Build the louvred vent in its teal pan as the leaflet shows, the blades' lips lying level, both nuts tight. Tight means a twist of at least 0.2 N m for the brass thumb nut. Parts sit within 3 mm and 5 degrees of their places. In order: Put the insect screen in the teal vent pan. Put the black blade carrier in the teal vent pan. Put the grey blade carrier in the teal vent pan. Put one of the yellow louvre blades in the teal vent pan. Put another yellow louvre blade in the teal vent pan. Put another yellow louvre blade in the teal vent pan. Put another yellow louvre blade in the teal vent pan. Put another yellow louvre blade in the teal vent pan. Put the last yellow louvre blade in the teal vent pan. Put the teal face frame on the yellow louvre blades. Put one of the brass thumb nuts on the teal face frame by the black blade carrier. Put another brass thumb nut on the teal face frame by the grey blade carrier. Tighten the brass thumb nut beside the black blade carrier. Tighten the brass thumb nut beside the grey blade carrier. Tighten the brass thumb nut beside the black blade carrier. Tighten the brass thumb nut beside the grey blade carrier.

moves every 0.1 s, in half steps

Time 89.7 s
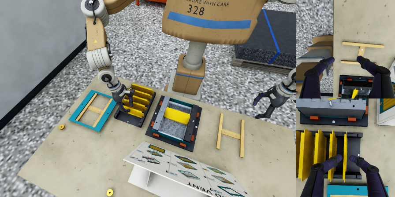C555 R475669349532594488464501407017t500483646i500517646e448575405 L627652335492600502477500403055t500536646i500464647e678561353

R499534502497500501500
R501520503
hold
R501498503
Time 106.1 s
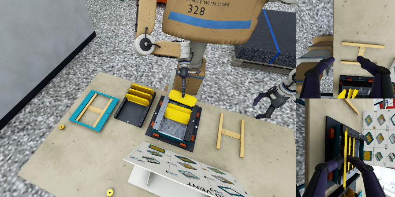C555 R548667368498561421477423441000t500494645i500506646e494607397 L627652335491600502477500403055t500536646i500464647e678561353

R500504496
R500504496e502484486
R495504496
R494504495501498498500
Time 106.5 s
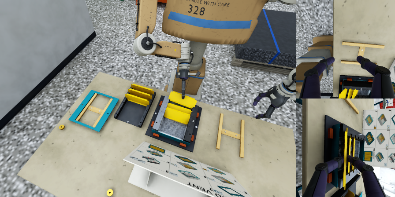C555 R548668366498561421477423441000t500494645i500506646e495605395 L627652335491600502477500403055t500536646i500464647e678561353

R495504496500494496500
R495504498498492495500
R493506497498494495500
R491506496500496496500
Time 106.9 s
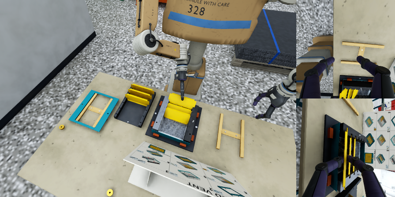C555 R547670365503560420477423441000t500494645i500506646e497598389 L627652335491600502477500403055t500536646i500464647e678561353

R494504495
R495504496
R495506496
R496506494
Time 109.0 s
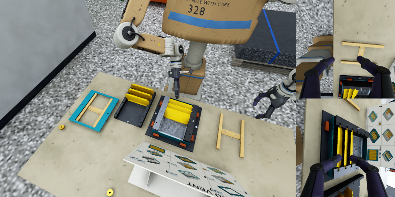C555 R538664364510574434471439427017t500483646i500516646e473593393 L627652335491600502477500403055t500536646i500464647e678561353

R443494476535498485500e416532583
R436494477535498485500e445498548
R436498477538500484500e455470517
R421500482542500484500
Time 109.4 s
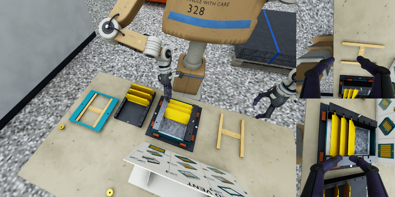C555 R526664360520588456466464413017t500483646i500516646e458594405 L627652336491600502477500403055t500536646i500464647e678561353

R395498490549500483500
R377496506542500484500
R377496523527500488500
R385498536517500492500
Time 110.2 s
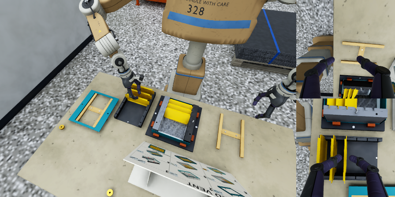C555 R484664367532594487464499407017t500483646i500516646e439580422 L627652336492600502477500403055t500536646i500464647e678561353

hold
hold
hold
hold
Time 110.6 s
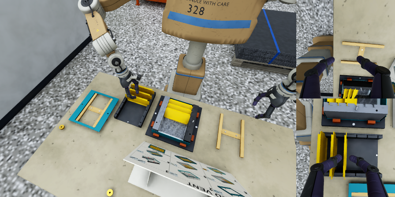C555 R482664368532594487464500407017t500483646i500516646e439579422 L627652335492600502477500403055t500536646i500464647e678561353

R501498503
hold
R503498503
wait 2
R502516501
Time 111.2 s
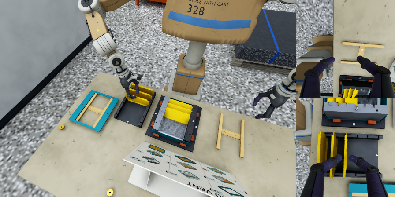C555 R483665368532594487464500407017t500483646i500516646e439579422 L627652335492600502477500403055t500536646i500464647e678561353

R503534499
R502542501
R499536502
R501520503
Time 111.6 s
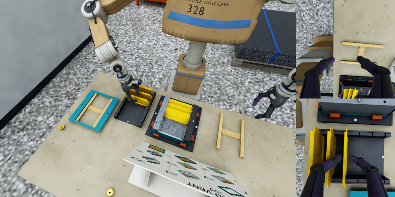C555 R483673367532594488464500407017t500483646i500516646e441583421 L627652335492600502477500403055t500536646i500464647e678561353

R501504503
hold
Rt500506500i500495500
hold
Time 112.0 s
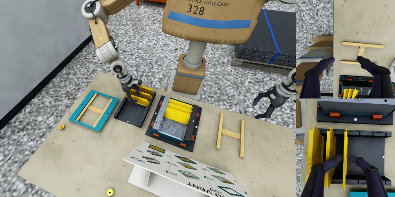C555 R483673368532594487464500407013t500485646i500515647e441584421 L627652335492600502477500403055t500536646i500464647e678561353

Rt500506500
Rt500506500i500495500
Rt500505500i500495500
Rt500506500i500495500
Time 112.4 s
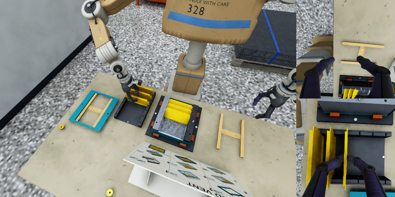C555 R483673367532594487464500407000t500492646i500509647e441584421 L627652335492600502477500403055t500536646i500464647e678561353

Ri500495500
Rt500506497i500491496
Rt500518489i500474484
Rt500528481i500461471
Rt500529479i500459467
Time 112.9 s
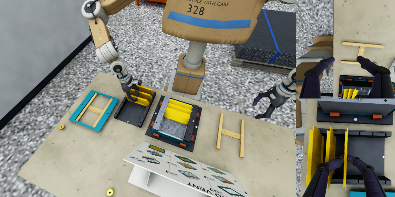C555 R483673367532594487464500407000t500495645i500507646e441584421 L627652335492600502477500403055t500536646i500464647e678561353

R501494503t500529480i500459468
R501476503
R502452501
R507430499499500502500
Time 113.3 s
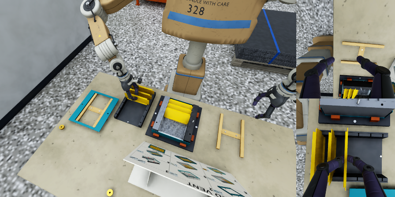C555 R483669367532594487464499407000t500496645i500507646e440581422 L627652335492600502477500403055t500536646i500464647e678561353

R519422493494500504500
R551446475480500511500
R586478460466500517500e522520466
R606498451458502520500e538538451
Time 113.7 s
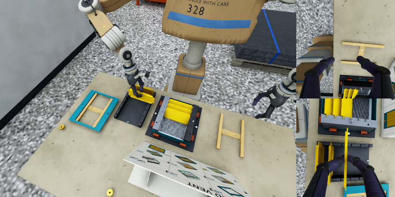C555 R493658362524593474464484408000t500496645i500507646e441580419 L627652336492600502477500403055t500536646i500464647e678561353

R610504447453502521500e554552443
R612508447453502521500e569564444
R612510447453502522500e580570450
R608510450453502521500e581554451
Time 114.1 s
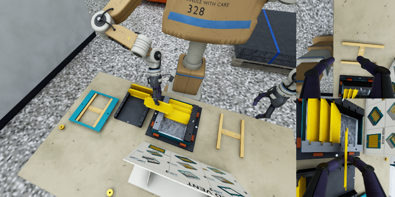C555 R515660349510583445468450419000t500496645i500507646e454592408 L627652335492600502477500403055t500536646i500464647e678561353

R604510455455502521500e590516427
R585510462462502520500e600482409
R563510463467502516500e604470415
R535514466476500509500e578478445
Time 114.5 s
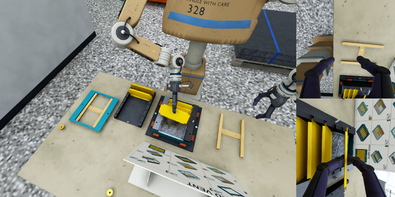C555 R534662339499565424476426437000t500496645i500507646e475592392 L627652335491600502477500403055t500536646i500464647e678561353

R508518473e541492477
R496514485497500501500
hold
hold
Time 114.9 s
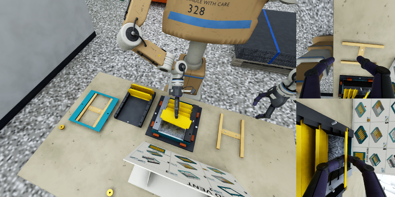C555 R535665335498562421477423440000t500496645i500507646e480591389 L627652335492600502477500403055t500536646i500464647e678561353

hold
hold
R498500499
R496504498
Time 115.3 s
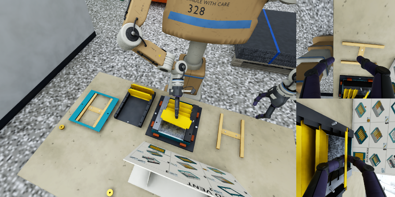C555 R535665335498562421477423440000t500496645i500507646e480592389 L627652335491600502477500403055t500536646i500464647e678561353

R495506496
R495506496
R497504497
R498504495
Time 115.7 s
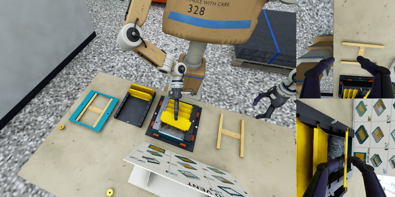C555 R534667333498562421477423440000t500496645i500507646e481592389 L627652335491600502477500403055t500536646i500464647e678561353

R498504495
R498504495
R497504497500498500500
R495504496498496499500
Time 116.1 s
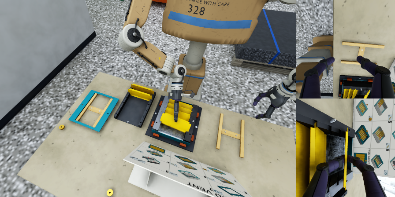C555 R534669332498562421477423440000t500496645i500507646e481592389 L627652335491600502477500403055t500536646i500464647e678561353

R494504495497496497500t500528481i500458467
R494504495498494495500
R493504497498494495500
R493506497498496495500
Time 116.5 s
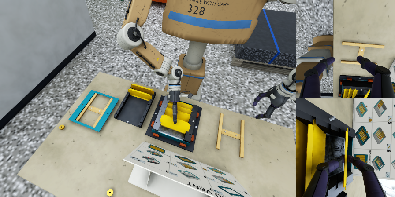C555 R533670330503560420477423441000t500496645i500507646e481591388 L627652335491600502477500403055t500536646i500464647e678561353

R494506495499498497500
R495504496
R495504496
R495504496
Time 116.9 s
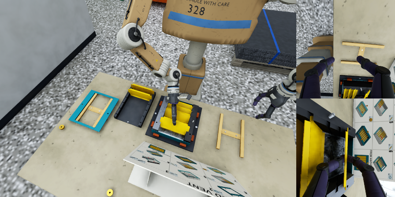C555 R533672329505560420477423441000t500496645i500507646e481591388 L627652335491600502477500403055t500536646i500464647e678561353

R495506496e506500496
R497506497e505500498
R497504497e503506503
R495504496e499510506
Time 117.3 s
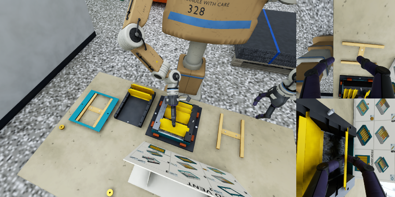C555 R532673327505560420477423441000t500496645i500507646e482591388 L627652335491600502477500403055t500536646i500464647e678561353

R495506496e499512508
R495504496e499512508
R496502498
hold
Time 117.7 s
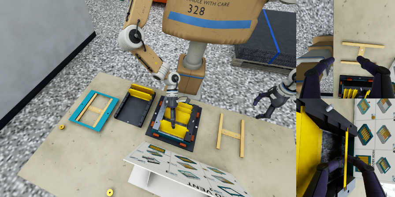C555 R531675326505560420477423441000t500496645i500507646e482593390 L627652335491600502477500403055t500536646i500464647e678561353

hold
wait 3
R496496505
hold
hold
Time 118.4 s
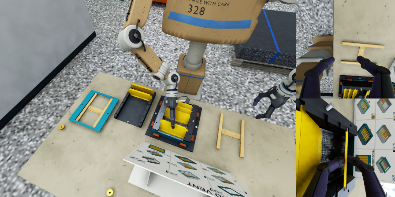C555 R531675326505560420477423441000t500496645i500507646e481593390 L627652335491600502477500403055t500536646i500464647e678561353

hold
R500494504t500516491i500474484
R501492507t500502499i500497499
R502490510t500498500i500502500
R502490510t500496500i500504500
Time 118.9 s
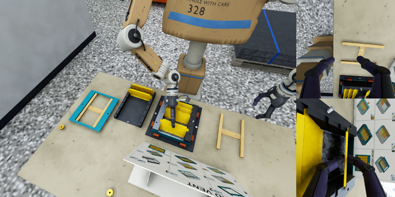C555 R532674327505560420477423441000t500493646i500509647e481593389 L627652335491600502477500403055t500536646i500464647e678561353

R501488512t500491500i500508500
R504482515t500489500i500509500
R505470527t500492500i500505500
R503460537t500497500
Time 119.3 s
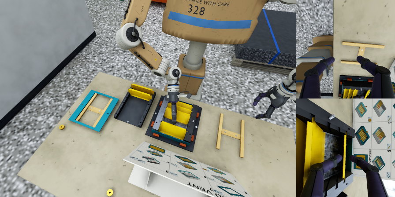C555 R533669331505560420477423440018t500483646i500517646e479591389 L627652335491600502477500403055t500536646i500464647e678561353

R478460549511500496500
R449466560522500490500e406478539
R424478571533500484500e386478563
R413490577541498483500e389474575
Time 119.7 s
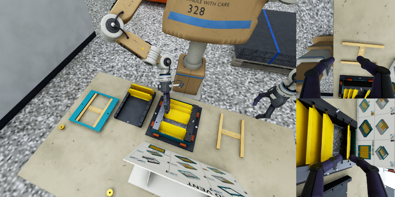C555 R522663344510573432471437428017t500483645i500517646e462587396 L627652335491600502477500403055t500536646i500464647e678561353

R406496582546498481500e403460573
R406498582548500482500e421446563
R403500583549500483500e433442562
R406500582550500481500e444444560
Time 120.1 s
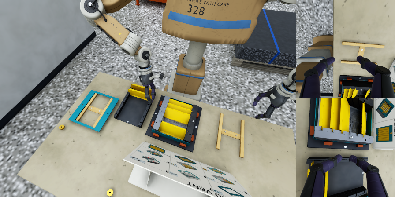C555 R502664362521589460466468412017t500483645i500517646e444577412 L627652335491600502477500403055t500536646i500464647e678561353

R413500577548500482500
R419500571542500484500
R439500556532500488500
R461498537523500493500
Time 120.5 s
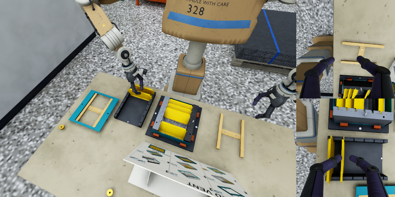C555 R488664375531594483464495407017t500483645i500517646e436569423 L627652336492600502477500403055t500536646i500464647e678561353

R480498520513500495500
hold
hold
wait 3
R502500501
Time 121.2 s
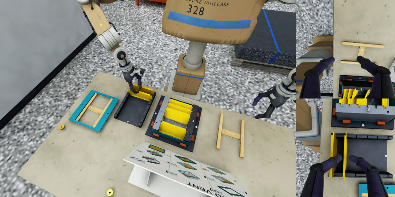C555 R486664377533594487464500407017t500483645i500517646e436569424 L627652335492600502477500403055t500536646i500464647e678561353

hold
hold
hold
R501516503
